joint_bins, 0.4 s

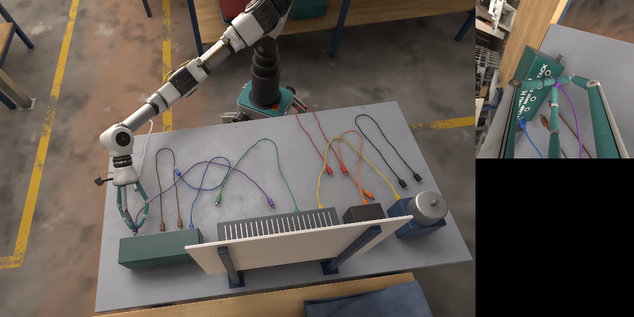R joints -40 46 106 47 -104 60 -48, 10 -1046 59, 47 -66 -59, -34 48 -81, 8, tips 0 -6 198, 10 6 199, -12 6 199. Torso joints 220. Base. Camera 506 -1121 1039, -27 40 -87, 88 47 -6

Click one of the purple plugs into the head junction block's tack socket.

122 142 129 108 128 130 124 20 128 128 128 128 128 128 128 129 128 128 128 128 128
